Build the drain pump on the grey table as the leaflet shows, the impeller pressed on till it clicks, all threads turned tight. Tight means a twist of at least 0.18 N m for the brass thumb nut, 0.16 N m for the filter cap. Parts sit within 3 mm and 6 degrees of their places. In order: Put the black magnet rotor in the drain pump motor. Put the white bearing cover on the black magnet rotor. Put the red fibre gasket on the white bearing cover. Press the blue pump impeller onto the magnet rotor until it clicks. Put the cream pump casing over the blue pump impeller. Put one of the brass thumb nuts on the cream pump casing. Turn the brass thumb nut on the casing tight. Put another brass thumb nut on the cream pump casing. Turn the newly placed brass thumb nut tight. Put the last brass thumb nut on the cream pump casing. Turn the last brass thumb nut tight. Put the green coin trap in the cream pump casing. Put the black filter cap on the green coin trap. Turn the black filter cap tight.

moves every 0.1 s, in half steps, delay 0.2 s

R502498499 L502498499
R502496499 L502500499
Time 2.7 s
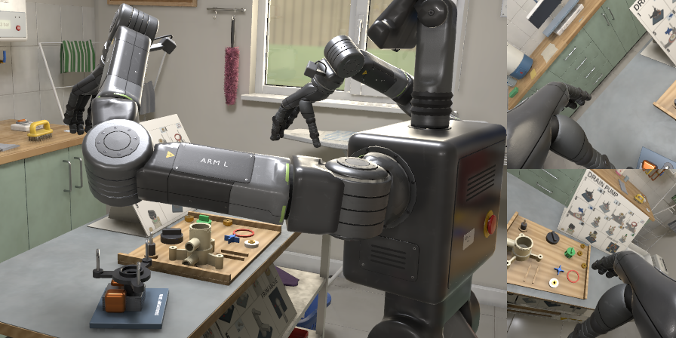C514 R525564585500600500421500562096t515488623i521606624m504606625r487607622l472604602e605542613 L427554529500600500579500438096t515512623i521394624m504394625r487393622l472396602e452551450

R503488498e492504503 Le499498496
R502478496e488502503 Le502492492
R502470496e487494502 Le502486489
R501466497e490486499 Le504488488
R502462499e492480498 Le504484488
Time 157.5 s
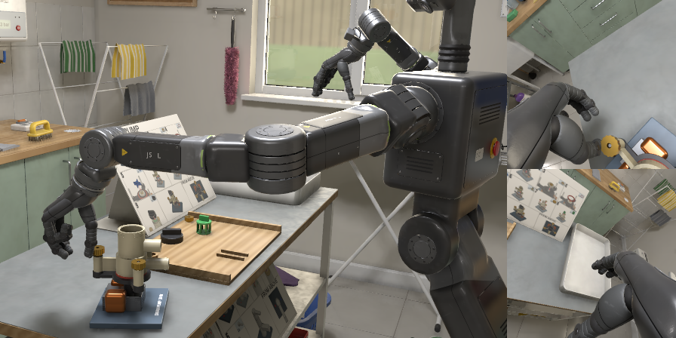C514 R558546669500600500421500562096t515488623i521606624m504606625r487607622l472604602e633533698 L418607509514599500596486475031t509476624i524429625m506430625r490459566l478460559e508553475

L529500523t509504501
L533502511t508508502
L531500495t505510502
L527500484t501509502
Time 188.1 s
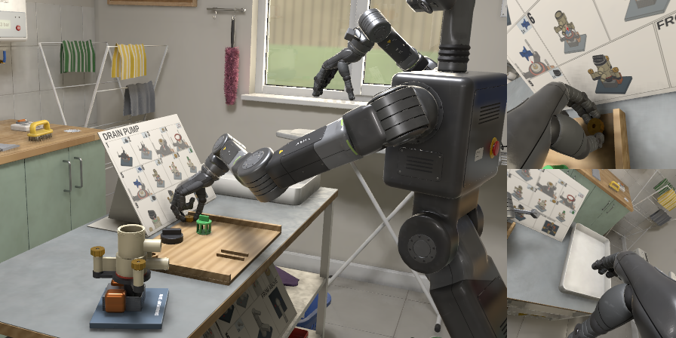C514 R558546670500600500421500562096t515488623i521606624m504606625r487607622l472604602e633533698 L459632641500600499600500506019t516470624i524435625m507436625r490460564l479460557e508582566

Ll500500498
Lt501492498r500500497l500499498
hold
Lr500499497l500499498
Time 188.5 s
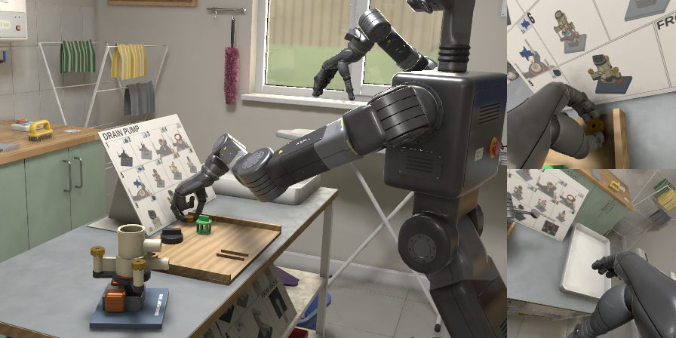C514 R558546670500600500421500562096t515488623i521606624m504606625r487607622l472604602e633533698 L459632641500600499600500506019t515470624i523436625m507436625r490460560l479460554e508582566

L500496498l500499498
L500484498r500499498
L501468496t501491498i500505499r500499498l500499499e489486494
L500450486500502500500e481484481
L497442469500504500500r500499499e473488464
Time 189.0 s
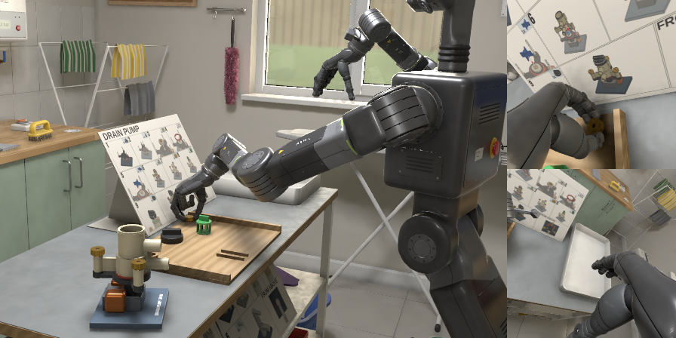C514 R558546670500600500421500562096t515488623i521606624m504606625r487607622l472604602e633533698 L459630641500600500600500506019t516470624i524436625m507436625r490459557l478458552e507581566

L493448436500508500500r500498499e466500430
L492464408500512498500t501489497m499506498e465508400
L491474387500516498500i499505498
L489474383500518498500
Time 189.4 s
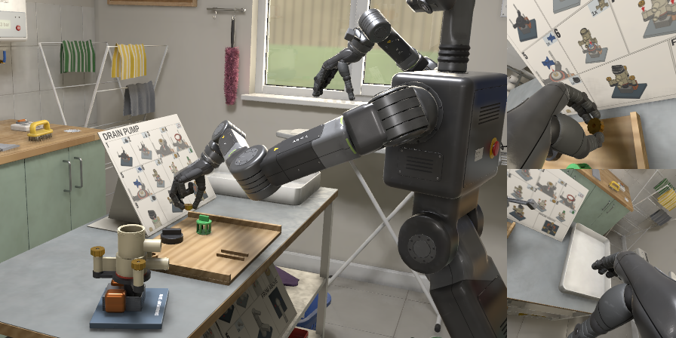C514 R558546670500600500421500562096t515488623i521606624m504606625r487607622l472604602e633533698 L458621633500600500600500502018t516470624i524436625m507436625r490457556l478458551e500580553

L489476383500520500500
L491476385500522500500
L491476385498522500500
L491474385498524498500e501466371
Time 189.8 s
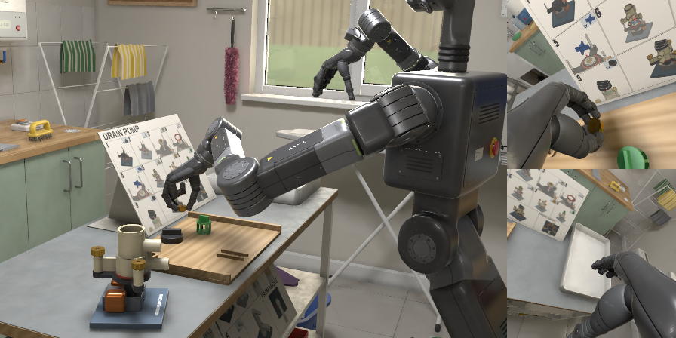C514 R558546669500600500421500562096t515488623i521606624m504606625r487607622l472604602e633533698 L456616610500600500599500489018t516469624i524436625m506437625r490457556l478458551e497581527

L491474385500524498500e509458370
L489474385500524498500e517448371
L491474385500524500500
L491472385500524500500
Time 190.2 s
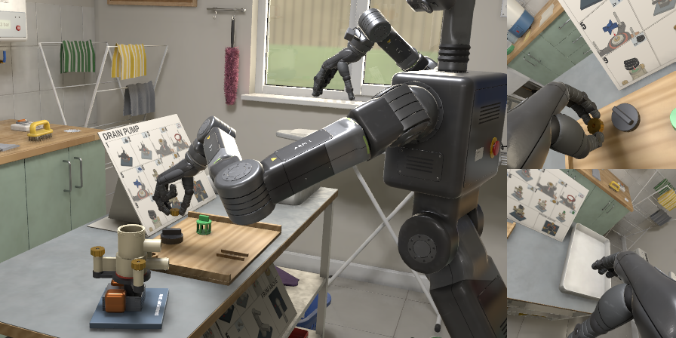C514 R558546669500600500421500562096t515488623i521606624m504606625r487607622l472604602e633533698 L454611587500600500596500473018t516469624i524436625m506437625r490457556l478458551e498573501

L493474386500524500500
L491474387500524498500
L491474387500522498500
L490474391500520500500
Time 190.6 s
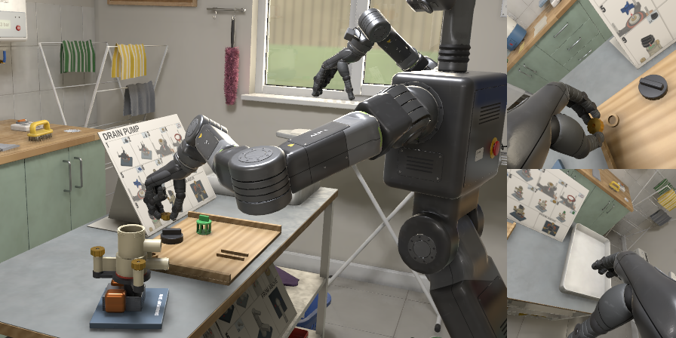C514 R558546669500600500421500562096t515488623i521606624m504606625r487607622l472604602e633533698 L452606563500600500590500457018t516469624i524436625m506437625r490457556l478458551e507557478

L493476398500518500500
L492478406500516500500
L492480416500512500500
L495480426500510500500
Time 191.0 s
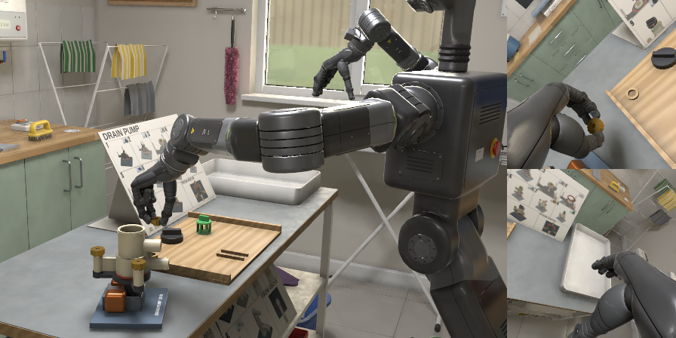C514 R558546669500600500421500562096t515488623i521606624m504606625r487607622l472604602e633533698 L450602542500600500583500445018t516469624i524436625m506437625r490457556l478458551e517536466

L497484441500508498500
L497490453
L497502469500504500500
L500512484
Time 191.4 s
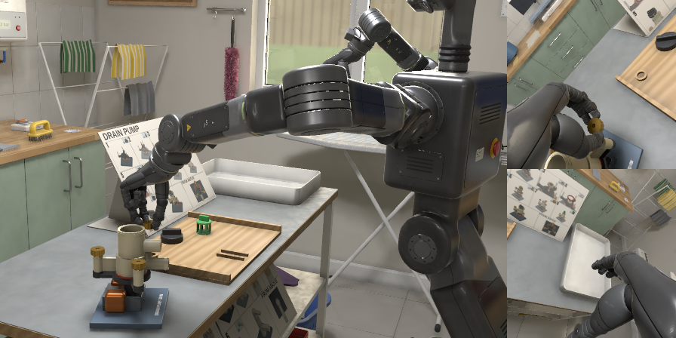C514 R558546669500600500421500562096t515488623i521606624m504606625r487607622l472604602e633533698 L449599527500600500579500439018t516469624i524436625m506437625r490457556l478458551e523526463

hold
L502504500
hold
L502498502t500489497i498506499m500504499
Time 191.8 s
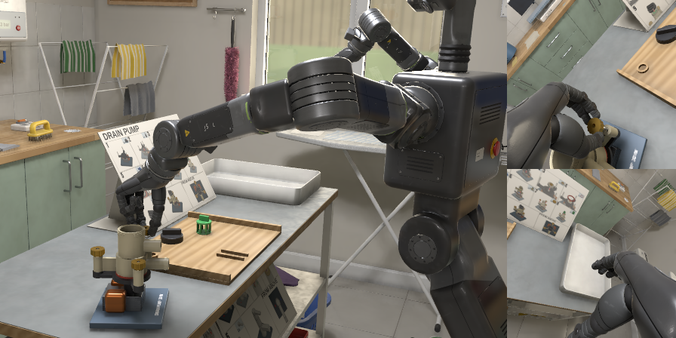C514 R558546669500600500421500562096t515488623i521606624m504606625r487607622l472604602e633533698 L448601524500600500578500438018t516469624i524436625m506437625r490457556l478458551e524525462

hold
hold
hold
L503498507
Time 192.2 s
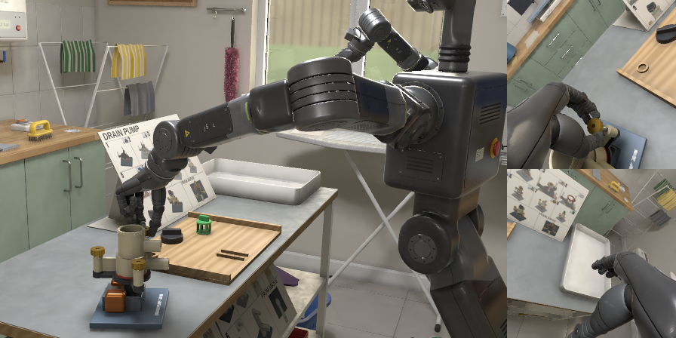C514 R558546669500600500421500562096t515488623i521606624m504606625r487607622l472604602e633533698 L448601524500600500579500438018t515469624i523436625m506437625r490457556l478458551e523526462

hold
hold
hold
hold
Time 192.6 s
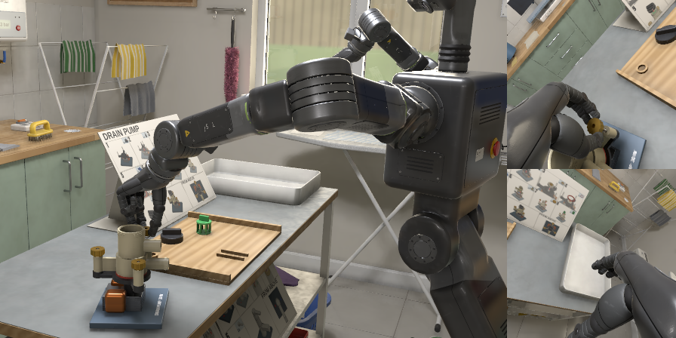C514 R558546669500600500421500562096t515488623i521606624m504606625r487607622l472604602e633533698 L448601525500600500578500438018t515469624i523436625m506437625r490457556l478458551e523526463

L504498501
L506500501
L504504501
L504508503
L502510502
L502510502
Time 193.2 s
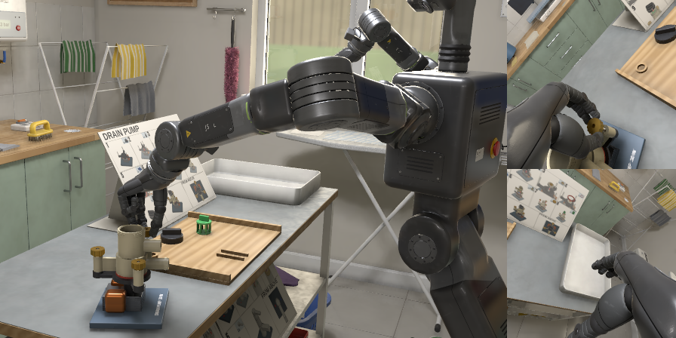C514 R558546669500600500421500562096t515488623i521606624m504606625r487607622l472604602e633533698 L449602524500600500579500438018t515469624i523436625m506437625r490457556l478458551e523526463

L500508502
L502508502
L502508500
L502506500
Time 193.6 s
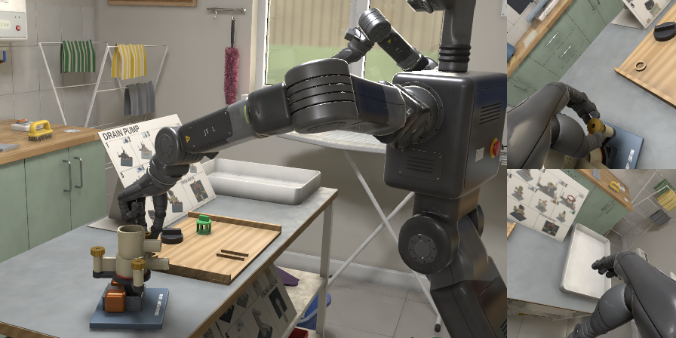C514 R558546669500600500421500562096t515488623i521606624m504606625r487607622l472604602e633533698 L449604525500600500578500438018t515469624i523436625m506437625r490457556l478458551e523527463

hold
hold
L501500504
L499502504500506500500
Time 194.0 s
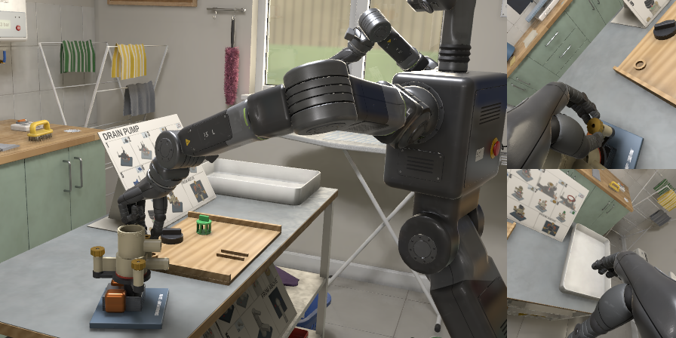C514 R558546669500600500421500562096t515488623i521606624m504606625r487607622l472604602e633533698 L449605525500600500579500438018t515469624i523436625m506437625r490457556l478458551e523527463

L499502504498526500500
L501502504498546498500
L501502504500562498500
L501500504502574498500
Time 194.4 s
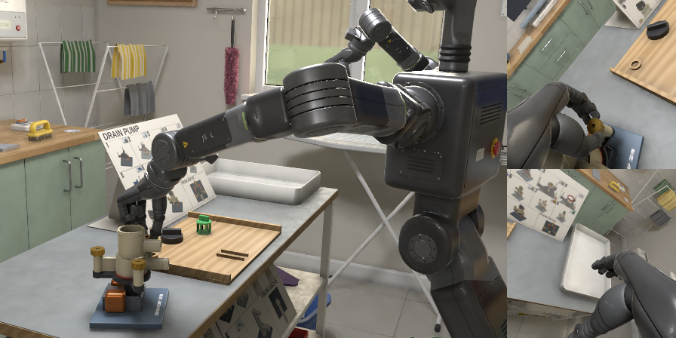C514 R558546669500600500421500562096t515488623i521606624m504606625r487607622l472604602e633533698 L449605525500600499564499423018t515469624i523436625m506437625r490457556l478458551e522529463

L501500504500576500500t500492498i500504499m500503499
L503500507491552503500t500498500i500501500m500501500
L503500509483522506500t500501500i500499500m500499500
L505500509473506508500t500501500i500498500m500498500
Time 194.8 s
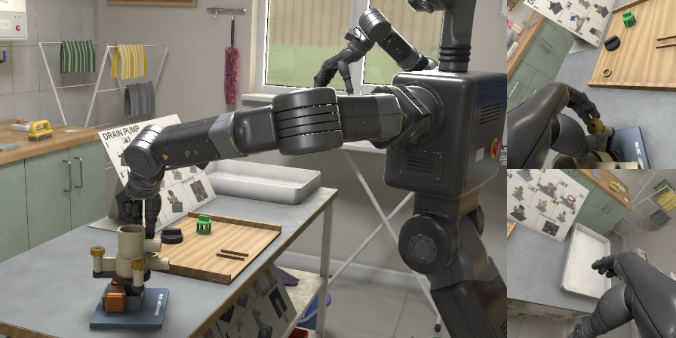C514 R558546669500600500421500562096t515488623i521606624m504606625r487607622l472604602e633533698 L449605525499600498529498404018t515470624i524437625m506437625r490457556l478458551e518537465

L504502511470502510500t500501500i500497500m500497500
L502504510479500507500t500501500i500497500m500497500
L499508510t500504499i500495500m500495500r500501502l500501501
Lt500504499r500502504l500502503
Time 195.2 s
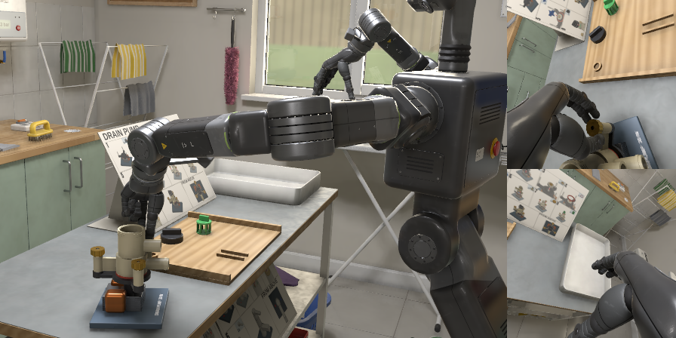C514 R558546669500600500421500562096t515488623i521606624m504606625r487607622l472604602e633533698 L449606526494598481527483405025t515474625i523434625m506434625r490457556l478458551e516539466

Lr500504505l501502505
Lm501499500r500502506l501501503
Lr500500504
Lt500499500r500499503l500500502
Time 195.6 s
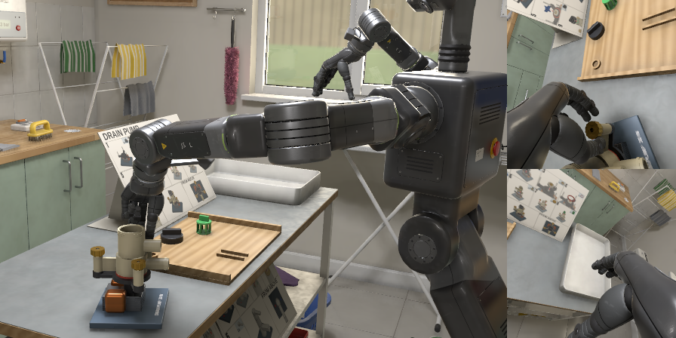C514 R558546669500600500421500562096t515488623i521606624m504606625r487607622l472604602e633533698 L448607526494598480527482405033t515478624i523430625m506430625r490460561l478460556e515540467

L493496505r500500502
L480498511r500500502
L475498518r500500502l500500502
L476498525
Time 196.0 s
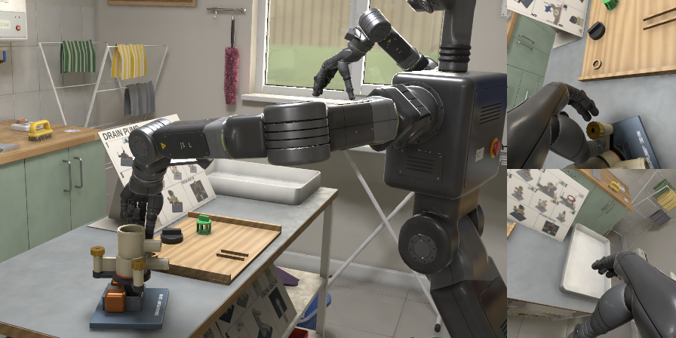C514 R558546669500600500421500562096t515488623i521606624m504606625r487607622l472604602e633533698 L447607527494598480528482405035t516480624i523430625m507430625r490460565l478460557e514542468

L486498528t499494500
L497496534t500492500
L509496532t502491500l501501501
L522498528t504491499
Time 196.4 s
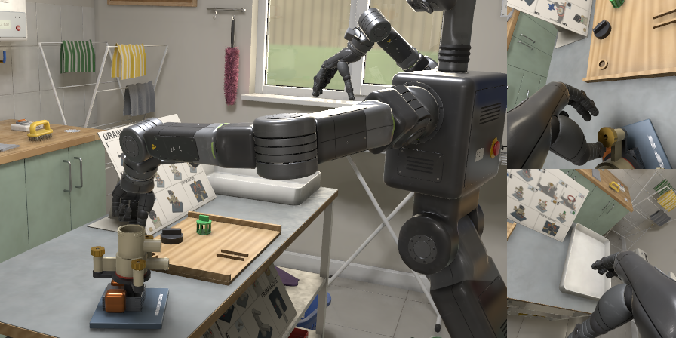C514 R557546669500600500421500562096t515488623i521606624m504606625r487607622l472604602e633533698 L443607531494598480528482405036t511481625i523430625m507430625r490459566l478460559e511547471

L530500519t506494499
L536500505t506498500
L531498493t504501500
L525498483t500504501
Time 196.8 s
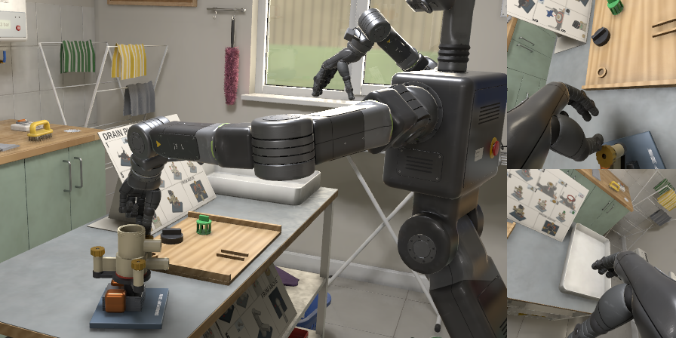C514 R558546670500600500421500562096t515488623i521606624m504606625r487607622l472604602e633533698 L447607535494598480527482405027t516472624i523430625m507430625r490460566l479461560e512546470

L515498478t499505501
L506498475t498505501
L494498473t497507501
L482498475t496508501
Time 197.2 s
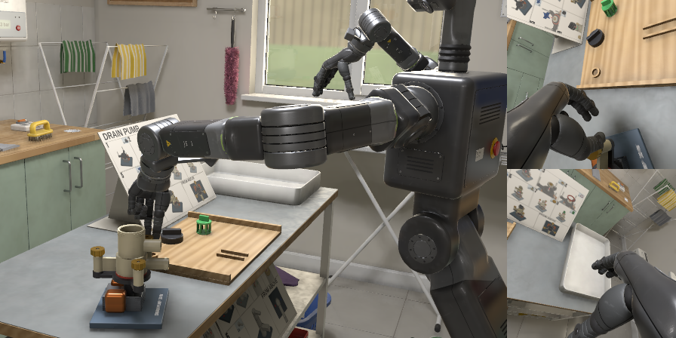C514 R558546669500600500421500562096t515488623i521606624m504606625r487607622l472604602e633533698 L451607531494598480527483405027t518472624i523430625m507430625r490460566l479461560e515541467

L474498482t494508501
L467498493t491506500
L469498507t491501499
L475498520t494498499
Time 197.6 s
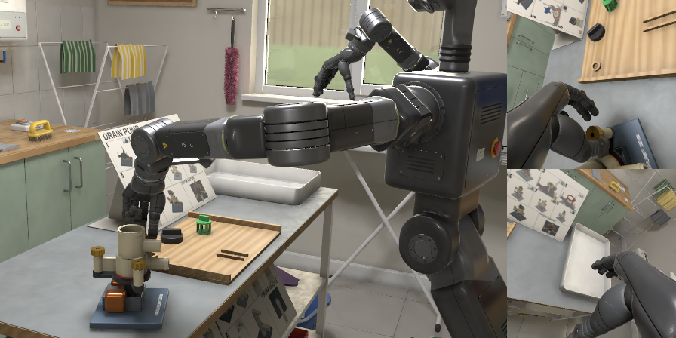C514 R558546669500600500421500562096t515488623i521606624m504606625r487607622l472604602e633533698 L447607527494598480528482406037t516482625i523430625m507430625r490460566l479461560e514542468

L486498526t498497499
L498498528t501496500
L510496528t503496500
L521496523t506495500
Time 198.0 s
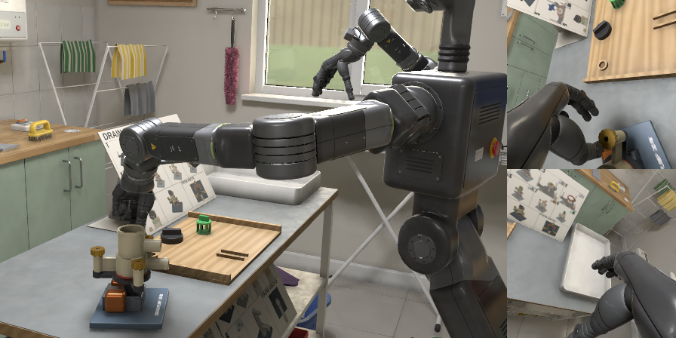C514 R558546669500600500421500562096t515488623i521606624m504606625r487607622l472604602e633533698 L443607531494598480527482405036t509481624i523430625m507430625r490460566l479461560e511547471

L528498516t507496500
L534500505t509497500
L533500493t508501501
L529500482t507503501
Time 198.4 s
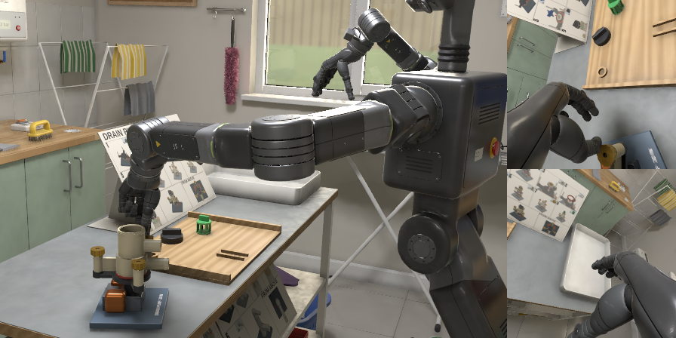C514 R557546669500600500421500562096t515488623i521606624m504606625r487607622l472604602e633533698 L447607535494598480527483405028t513472623i523430625m507430625r490460566l479461560e512546470

L520500475t504505501
L506498473t501504501
L494498475t498504501
L485498480t496501500
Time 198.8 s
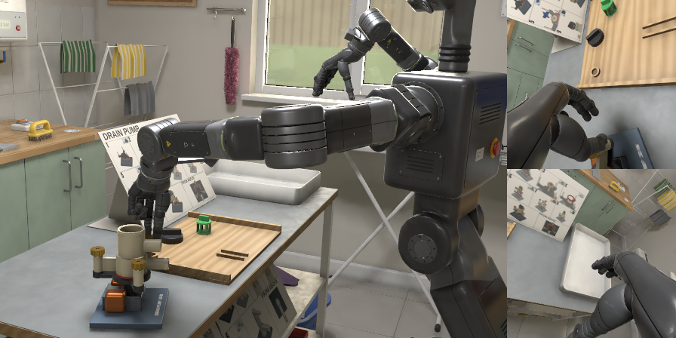C514 R558546669500600500421500562096t515488623i521606624m504606625r487607622l472604602e633533698 L451607531494598480527483405031t520476624i523430625m507430625r490460566l479461560e515541467

L478498487t494501500
L470498496t493500500
L469498507t492498499
L473498520t493495499
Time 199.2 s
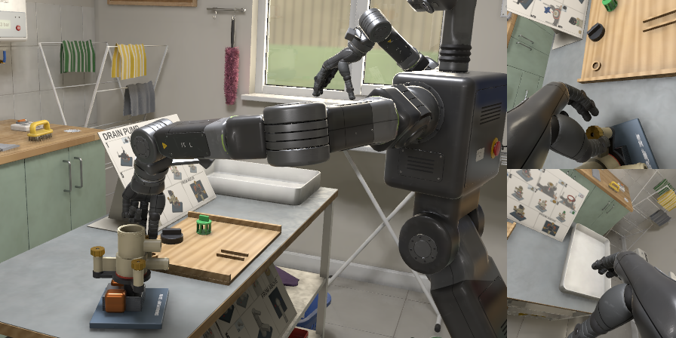C514 R558546669500600500421500562096t515488623i521606624m504606625r487607622l472604602e633533698 L447607527494598480528482406036t519481625i523430625m507430625r490460566l479461560e514542468

L484498528t495493499
L497496534t499493499
L510496530t501495499
L520496525t504496499
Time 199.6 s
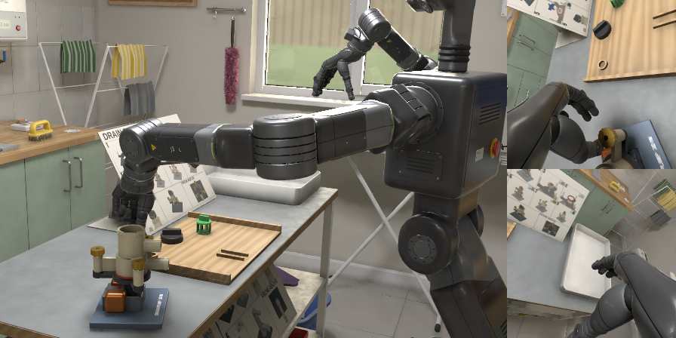C514 R557546669500600500421500562096t515488623i521606624m504606625r487607622l472604602e633533698 L443607532494598480527482405031t510476624i523430625m507430625r490460566l479461560e511547471

L528498516t504498500
L534498505t506500501
L529498492t505502501
L527498484t504505501
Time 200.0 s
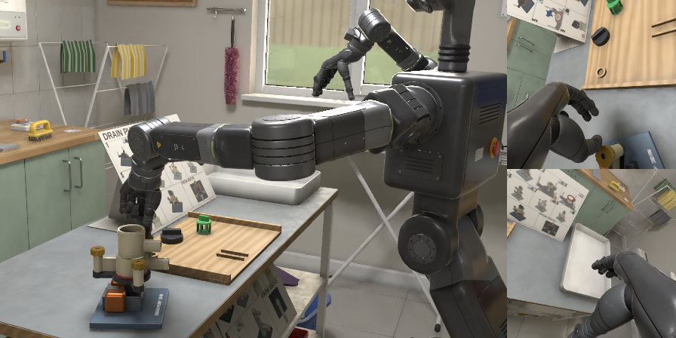C514 R558546669500600500421500562096t515488623i521606624m504606625r487607622l472604602e633533698 L447607535494598480527483405026t512471623i523430625m507430625r490460566l479461560e512546470

L516498476t502506501
L506498473
L494498473t499506501
L483498477
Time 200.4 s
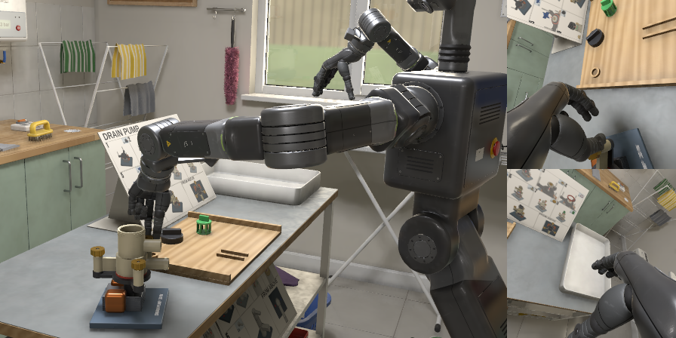C514 R558546669500600500421500562096t515488623i521606624m504606625r487607622l472604602e633533698 L451607531494598480527482405030t518474624i523430625m507430625r490460566l479461560e515541467

L482498485t496505500
Lt494503500
Lt493500500
hold
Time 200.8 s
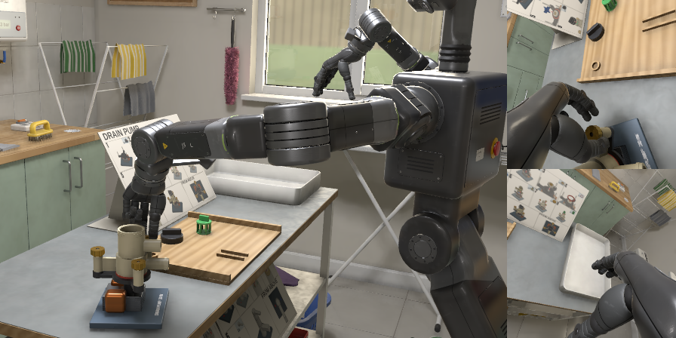C514 R558546669500600500421500562096t515488623i521606624m504606625r487607622l472604602e633533698 L449607527494598480528482406036t517481625i523430625m507430625r490460566l479461560e515541467

Lt497497500
Lt499496499
Lt499495499
L491498503t500494499
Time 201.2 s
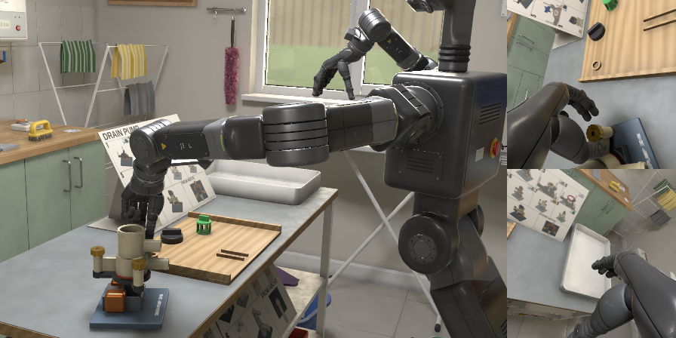C514 R558546669500600500421500562096t515488623i521606624m504606625r487607622l472604602e633533698 L448607527494598480528482405036t513481625i523430625m507430625r490460566l479461560e515541467

L481496505t500494499
L476496513t500493499
L479498521t500492499
L488498526t500491499
